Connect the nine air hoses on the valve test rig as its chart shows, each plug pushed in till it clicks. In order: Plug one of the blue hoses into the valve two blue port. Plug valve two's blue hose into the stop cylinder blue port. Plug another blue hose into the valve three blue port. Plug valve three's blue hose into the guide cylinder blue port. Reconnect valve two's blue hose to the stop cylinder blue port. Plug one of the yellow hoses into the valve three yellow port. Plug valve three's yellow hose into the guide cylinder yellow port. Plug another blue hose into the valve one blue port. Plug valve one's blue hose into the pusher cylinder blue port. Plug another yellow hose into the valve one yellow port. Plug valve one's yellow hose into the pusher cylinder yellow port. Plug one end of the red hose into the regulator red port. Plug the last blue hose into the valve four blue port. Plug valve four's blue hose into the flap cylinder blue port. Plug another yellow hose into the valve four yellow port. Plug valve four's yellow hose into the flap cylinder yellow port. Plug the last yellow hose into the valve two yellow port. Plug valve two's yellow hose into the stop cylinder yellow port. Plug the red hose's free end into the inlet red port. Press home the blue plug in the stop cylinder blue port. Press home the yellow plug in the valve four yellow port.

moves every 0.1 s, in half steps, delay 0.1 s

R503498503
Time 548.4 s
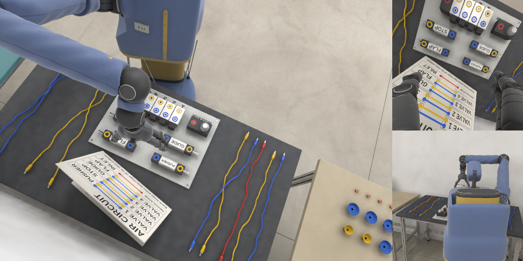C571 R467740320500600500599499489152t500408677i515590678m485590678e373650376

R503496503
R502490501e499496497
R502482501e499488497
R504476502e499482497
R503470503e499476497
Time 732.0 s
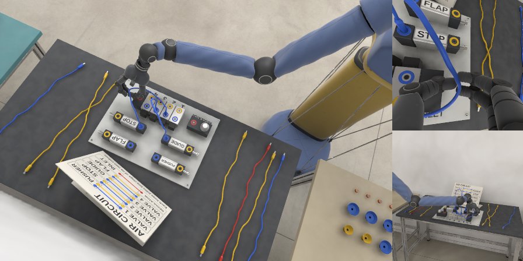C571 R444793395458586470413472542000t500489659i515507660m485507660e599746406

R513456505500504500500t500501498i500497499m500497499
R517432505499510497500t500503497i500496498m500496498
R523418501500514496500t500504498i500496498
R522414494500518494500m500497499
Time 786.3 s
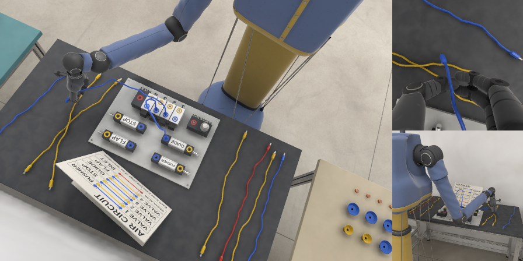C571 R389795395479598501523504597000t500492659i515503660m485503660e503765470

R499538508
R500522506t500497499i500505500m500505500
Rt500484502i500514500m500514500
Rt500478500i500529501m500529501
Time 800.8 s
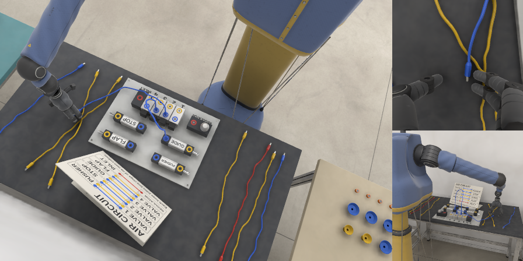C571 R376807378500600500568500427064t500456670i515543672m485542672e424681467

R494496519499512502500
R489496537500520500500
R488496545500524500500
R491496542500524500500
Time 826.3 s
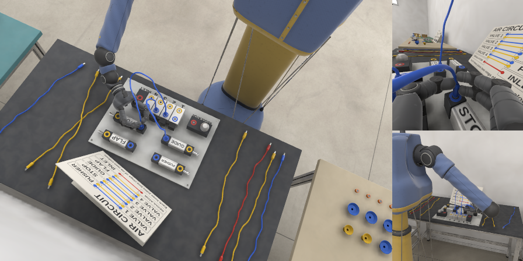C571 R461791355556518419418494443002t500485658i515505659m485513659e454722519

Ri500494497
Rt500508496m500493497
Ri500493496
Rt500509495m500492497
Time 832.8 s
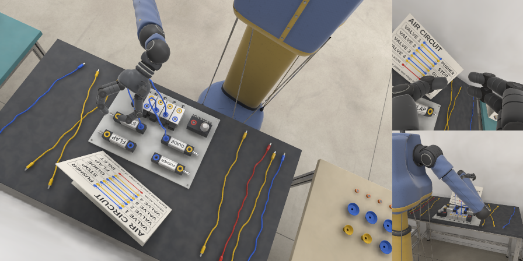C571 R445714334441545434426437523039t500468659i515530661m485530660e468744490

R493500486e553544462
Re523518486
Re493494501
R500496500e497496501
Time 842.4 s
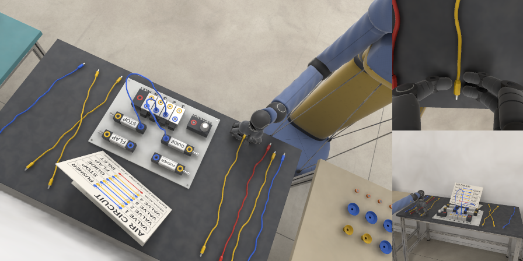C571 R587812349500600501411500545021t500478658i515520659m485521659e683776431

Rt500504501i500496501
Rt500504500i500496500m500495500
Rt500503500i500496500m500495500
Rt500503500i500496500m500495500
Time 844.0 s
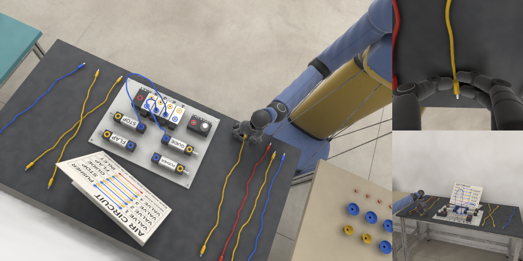C571 R587812349500600501411500545007t500481658i515506660m485515659e683776431

hold
hold
R496476505499500502500t500512494i500490495m500490496
R491452511498502506500t500517490i500487492m500487493
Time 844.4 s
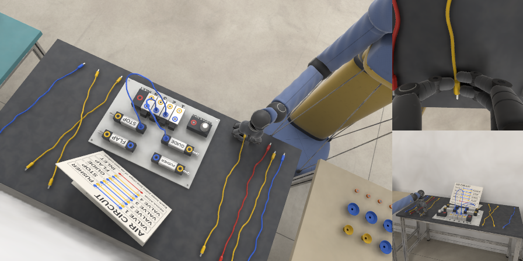C571 R587811349500600501411500545005t500483658i515507660m485514659e682776431

R483444521495508517500i500485491m500487493
R479452528490512528500t500516491m500486493
R473460534490514535500
R470462535489514537500
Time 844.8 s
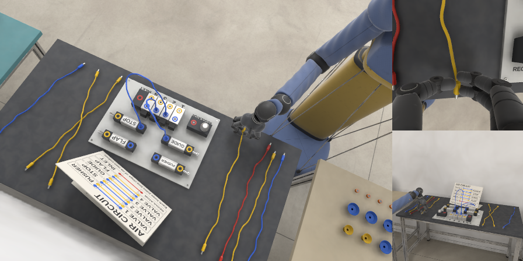C571 R581801354483598496416487552002t500485657i515507660m485514659e681774445

R464466539488510538500i500484491
R461470540488508538500t500516491
R459472541488506538500
R457474540489502537500
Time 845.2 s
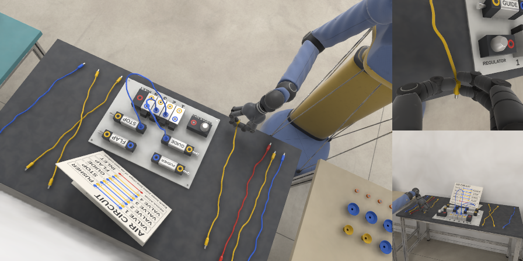C571 R572795362457590491425470559002t500486657i515507661m485514660e673765471

R452474543487496536500e506456594
R446476545484492537500m500485492e581484545
R450478546483490534500e619498522
R452480547483488530500t500517490i500483488e599490529
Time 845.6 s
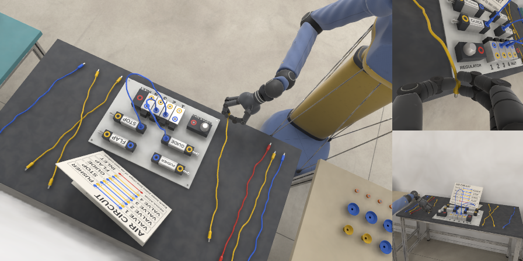C571 R560790371438576481431459560002t500486658i515507662m485513659e679759485

R446482547480486526500e564476544
R439486548475482524500e527460565
R433486552469480522500e496448581
R433488550467480516500e479446580
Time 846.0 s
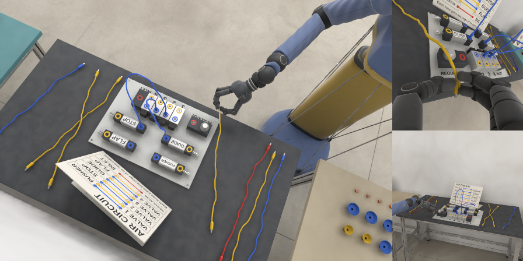C571 R547786381430561463432457560002t500486658i515507662m485513659e686752497

R432486547465480511500e469450567
R432488543462482508500
R431490540461484505500
R432492537461488501500
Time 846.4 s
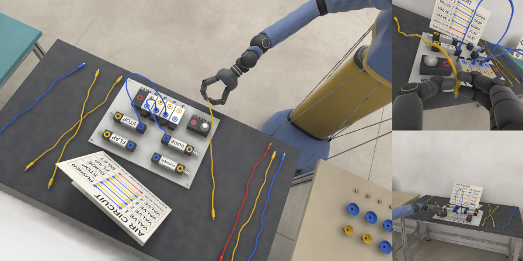C571 R533784389432544441427469561002t500486658i515507662m485513659e680745507

R431492534460490498500
R431494530460492498500
R429496524460496498500
R429498518460498496500
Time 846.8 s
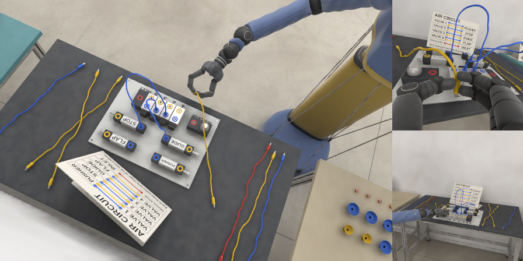C571 R518782395436526427423488563002t500486658i515507662m485513659e672746504

R429500514460498496500
R424500509462500497500e440526451
R418502500467502497500
R409506485478504495500
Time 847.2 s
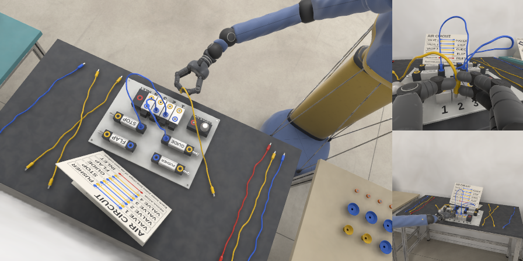C571 R502783397437507422423508563002t500486658i515507662m485513660e661751494

R406508471487504495500
R421510460
R439510459
R461508464
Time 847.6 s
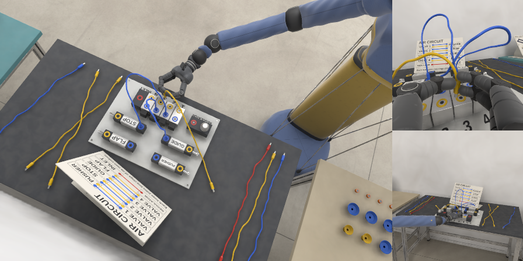C571 R484785390436504423424513563002t500486658i515507662m485513660e645754483

R477502473
R493500486
hold
hold
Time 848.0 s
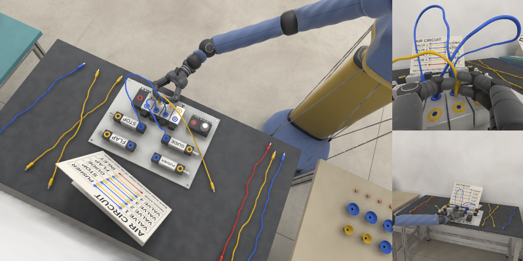C571 R481786386436504423424513564002t500486658i515507662m485513660e642754480

hold
hold
hold
R506500502507500505500
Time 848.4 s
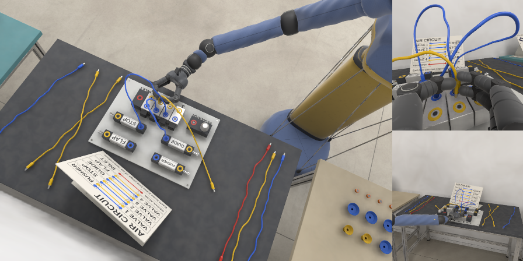C571 R481786386436505423424513564002t500486658i515507662m485513660e642754480

R506502502513500510500
R507502503517500511500
R505502504519500512500
R505504504519500512500
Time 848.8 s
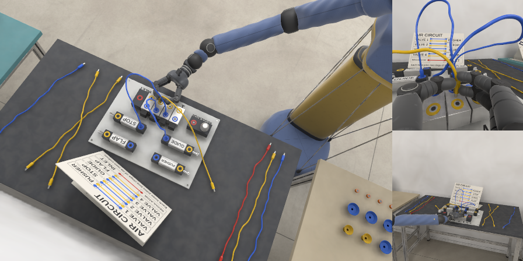C571 R482788387436508424424500565002t500486658i515507662m485513660e642752483

R506504502517500511500
R506506502510502508500
R504508502e493496501
R504510500e490496498
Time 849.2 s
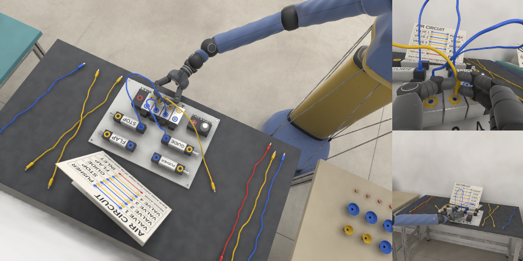C571 R482790388435511425424491565002t500486658i515507662m485513660e642751485

R503506499e489498495
R503510499e492502492
R503516499e490502492
R500518500e491502490
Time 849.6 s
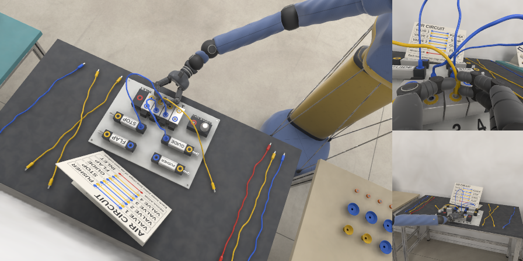C571 R482792388435510425424491565002t500486658i515507662m485513659e641751485

R502520501e491504490
R503520499e491504490
R503524499e491504490
R503524499e493504491
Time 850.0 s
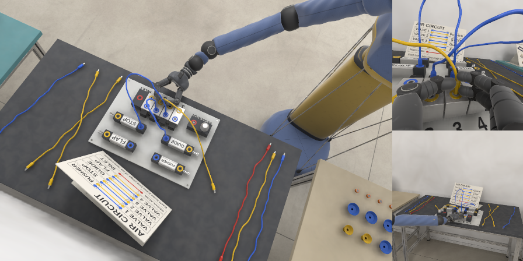C571 R482793388435510425424491565002t500486658i515507662m485513659e641751484

R503524499e495504491
Re495504491
hold
R501510498
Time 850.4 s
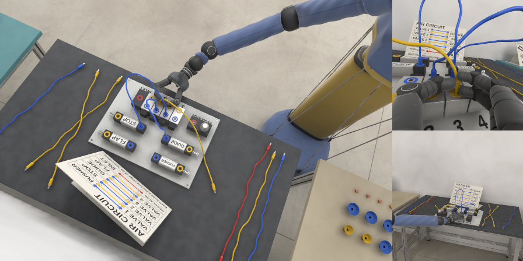C571 R482794388435510425424491565002t500486658i515507662m485513659e641751484

R501504498
R501498498
R501496498
hold
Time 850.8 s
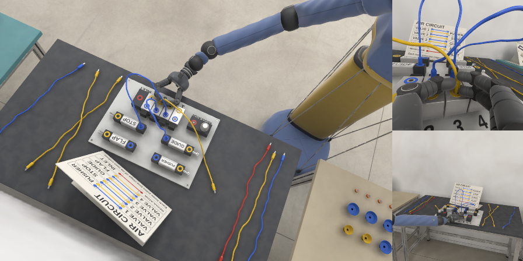C571 R482794388435511425424491565002t500485658i515507662m485513659e641752484

R501496498
hold
hold
R501500498
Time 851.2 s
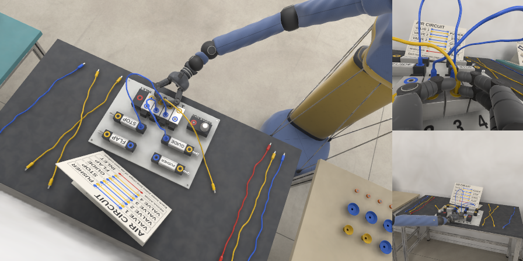C571 R482794388435511425424491565002t500486658i515507662m485513659e641752484

R501504498
hold
R501502498i500483489m500485493
Rt500511493i500491492m500491495
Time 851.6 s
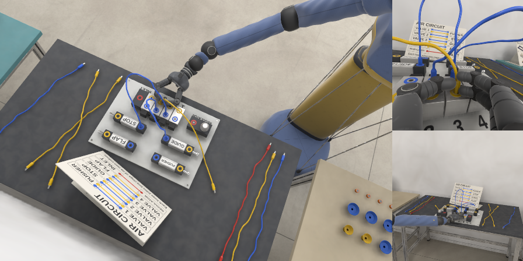C571 R482794388435510425424491565002t500486658i515507662m485513659e641752484

Rt500499498i500505497m500501499
Rt500492501i500513499m500509501
R501502498t500490501i500514498m500510501
Rt500490502i500512499m500510501
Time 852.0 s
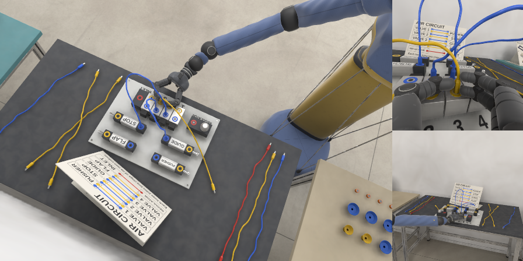C571 R482794387435511425424491565017t500479658i515518660m485519660e641752484

Rt500496501i500506500
Ri500501501m500504501
Rt500501500
Rt500501500i500499500
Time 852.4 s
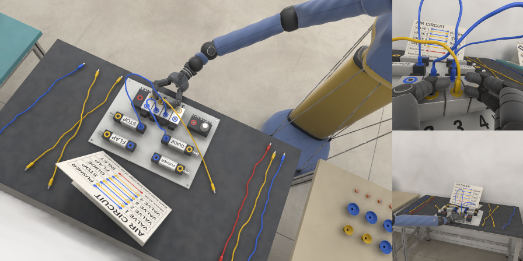C571 R482794387434510425424491565026t500475659i515523660m485525660e641752484

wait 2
R510490508t500499500i500501500
R516482518
R528476531m500499500
R539470540500498500500
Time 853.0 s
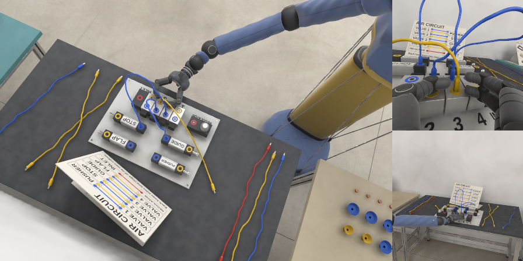C571 R484793390434511425425491565027t500475659i515523660m485525660e645751487

R551464554
R551456554t500496500i500504500m500503500
R539454521500500500500t500493500i500507500m500506500
R525454478501502498500
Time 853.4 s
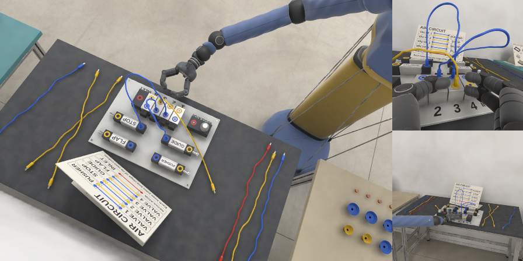C571 R493786400435511425424491565030t500473659i515525660m485526660e655748496

R514460452501512487500
R515472448503520477500
R518478447505524472500e519524471
R519480449504526471500e511522468
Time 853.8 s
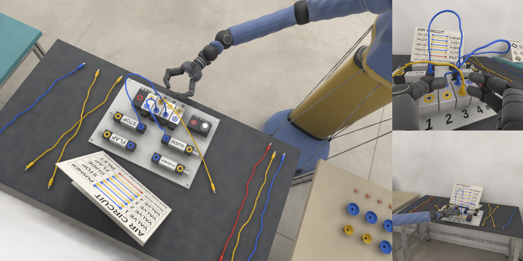C571 R496779391430520432430499572040t500468659i515530660m485530660e659752492

R518484451504526471500e506526459
R519488449504526471500e501530451
R520490448503528473500e496532442
R521492446503528473500
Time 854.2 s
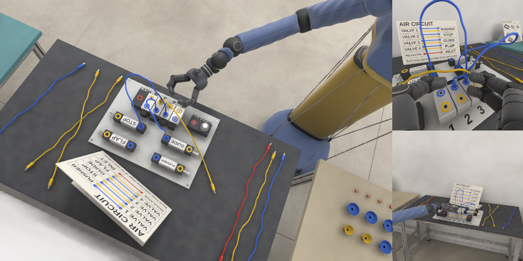C571 R500777381424537446446510584040t500468659i515530660m485530660e661759482

R519490445502528475500
R520494443500530474500
R519496445500532474500
R522496442499532476500e480528413
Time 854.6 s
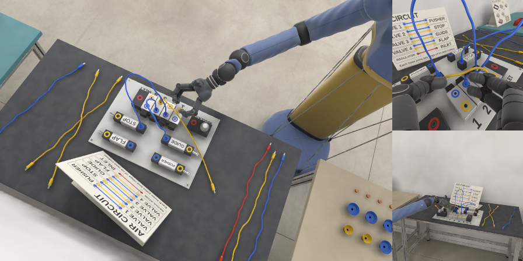C571 R503777370423552463467519593040t500468659i515531660m485530660e660766465

R520496441499532478500e471518425
R520498441499532478500e459508437
R520498441498532480500e435496458
R522502442498534480500e408480481
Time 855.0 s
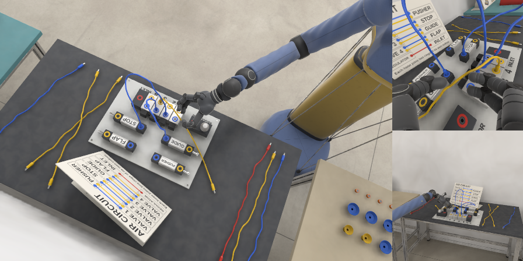C571 R507777358426564479492524597040t500468659i515531660m485530660e652768453

R523504440496534479500e381464493
R523504440495534481500e363450494
R522504442494534482500
R522504442494536482500
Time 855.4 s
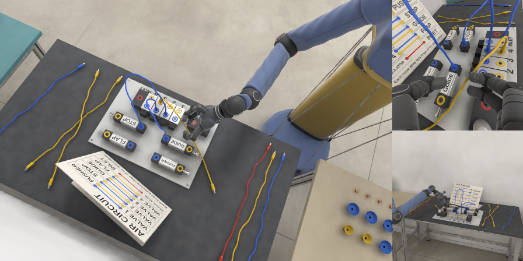C571 R512779346432573493519527594040t500468659i515531660m485530660e626758452

R523504440495534481500
R520504441493534480500
R523506440493534480500
R522504442493534482500
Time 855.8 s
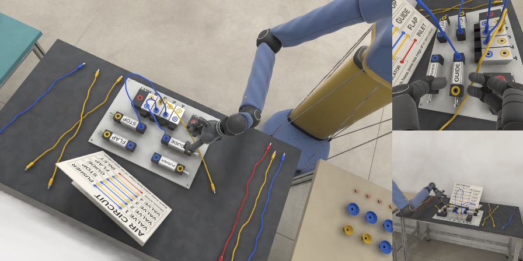C571 R517782335442581505546527585040t500468659i515531660m485530660e605748442

R524506443491534481500
R525510441489532480500
R527510442490532478500
R526512444490530478500
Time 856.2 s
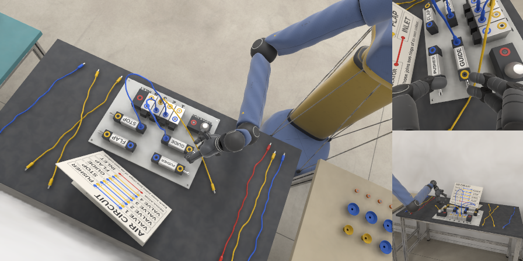C571 R522784323455589512568525569040t500468659i515531660m485530660e601748425

R527512442488530477500
R528514444488530477500
R530514445487530479500
R529516447487528479500
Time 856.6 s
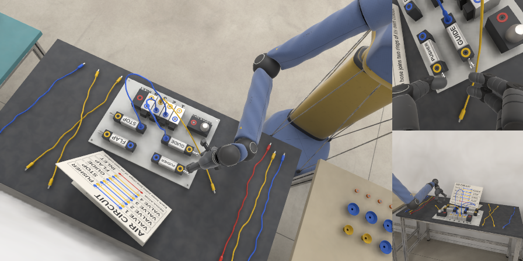C571 R527788311473596512585518550040t500468659i515531660m485530660e604750408

R531518446486528477500
R533520449486526477500
R535524448484524476500
R538528451485522479500
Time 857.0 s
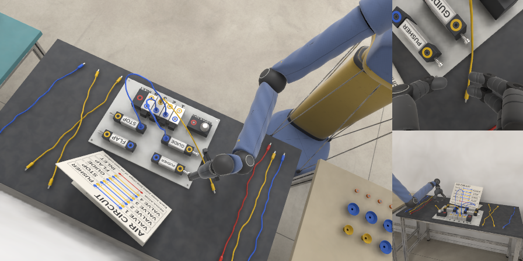C571 R534793299491599505595507531040t500468659i515531660m485530660e612753391

R544532453491514485500
R547536461496506494500
R542534478
R534526492
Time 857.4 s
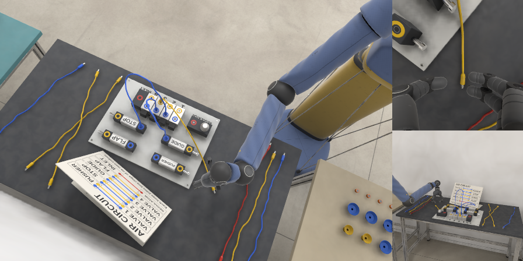C571 R543801290501600499597499522040t500468659i515531660m485530660e620756383

R520512500
hold
hold
R502496501
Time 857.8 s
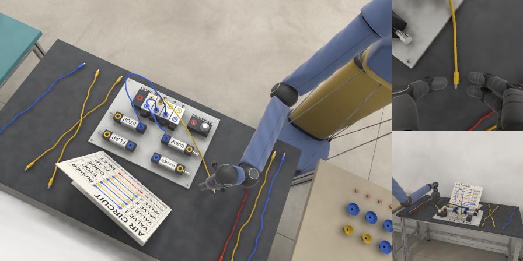C571 R546804289501600499597499522040t500468659i515531660m485530660e622757383

hold
hold
R502494501
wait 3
R501506503499498502500t500508500i500495500m500495500
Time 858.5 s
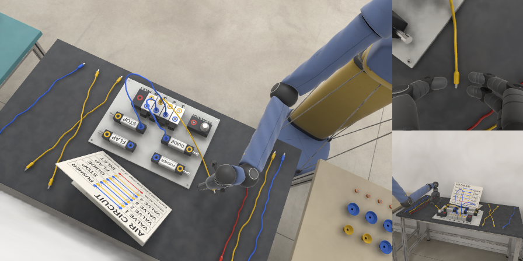C571 R546803289501600499597499522040t500468659i515531660m485530660e622757383

R498514506499496502500
R497520507i500495500m500495500
R497518507500496500500i500495500m500496500
R500520504t500497499i500499499m500499499
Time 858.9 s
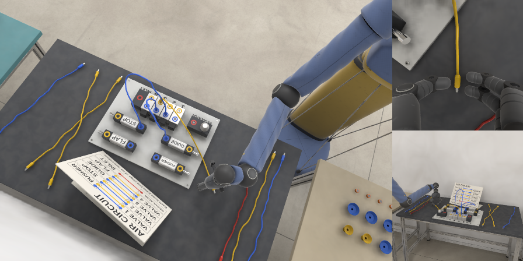C571 R545808290501600499597500525027t500475659i515525660m485525660e625758382

R504518502t500500499i500497499m500497499
R504514502501500503500t500499500i500499500m500499500e504498486
R501508503t500503499i500497499m500497499
R499504502t500502500i500500501m500500501
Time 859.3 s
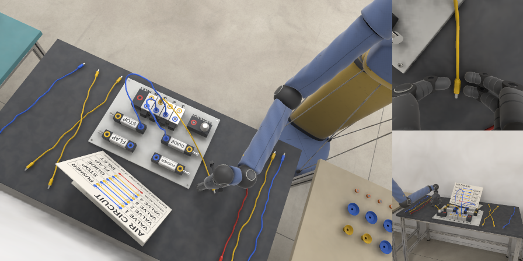C571 R545811291500600499597500526025t500475658i515523660m485523660e626758381

R502502501t500503499i500498499m500498499
Rt500500501i500501501m500501501
Rt500503501i500497501m500496501
Rt500504501i500496501m500496501
Rt500504500m500495500
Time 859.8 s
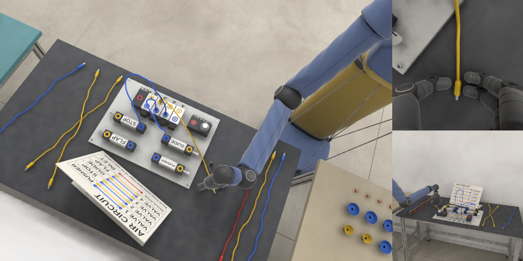C571 R545812291500600499597500526020t500478658i515521660m485520660e626758380

Rt500504500i500495500m500495500
Rt500503500i500495500m500495500
Rt500503500m500495500
Rt500498500i500496500m500501500
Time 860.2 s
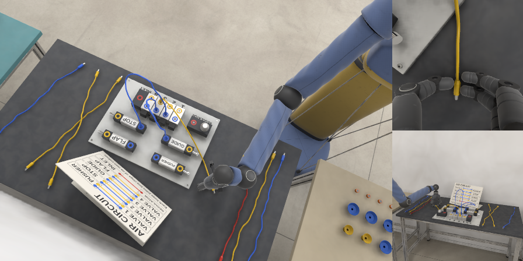C571 R545812291500600499597500526010t500482658i515515660m485515660e626758380

Ri500495500m500501500
hold
Ri500496500
Ri500496500
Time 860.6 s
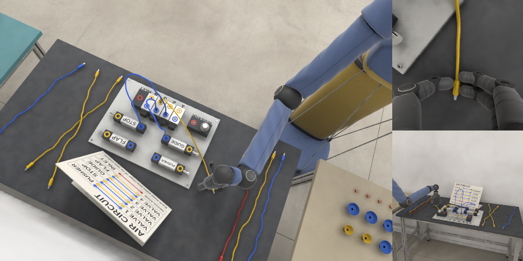C571 R545812291500600499597500526010t500480658i515510659m485515660e626758380

Ri500496500
Ri500496500
Ri500496500
Ri500496500
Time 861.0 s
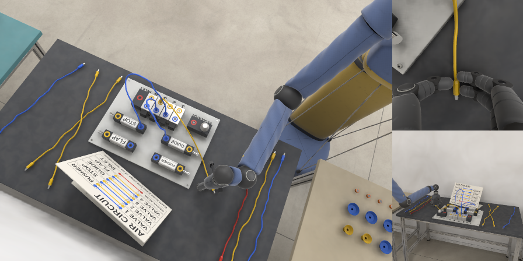C571 R545812291500600499597500526009t500480658i515507660m485515660e626758380

Rt500505499i500499499m500498499
Rt500508497i500497498m500495498
Rt500510496i500495497m500493497
hold
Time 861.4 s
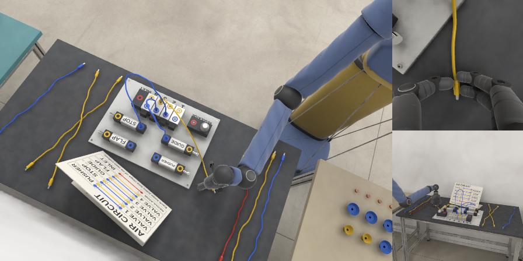C571 R545812291500600499597500526006t500482658i515506659m485515660e626758380

hold
Ri500494497
R503494499t500512494i500491495m500490496
R503488499t500517490i500487492m500486493
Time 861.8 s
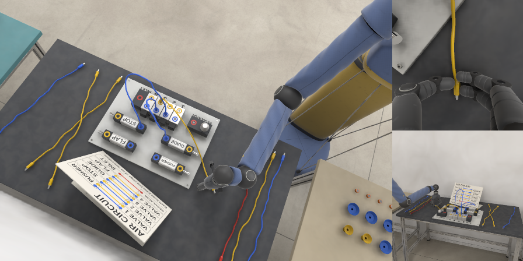C571 R545812291500600499597500526004t500483658i515506659m485514659e626758380

R502480501i500486492m500485493
R501472503t500516490
R501456503i500486492
R498442504497496501500t500516491m500486493
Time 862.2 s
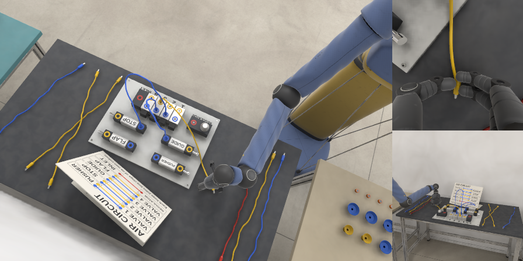C571 R545808291500600499597501526001t500485657i515505660m485513660e623757383

R493438510492486508500
R494446515488476512500i500485491
R494454519486470518500m500485492
R492458518487470521500
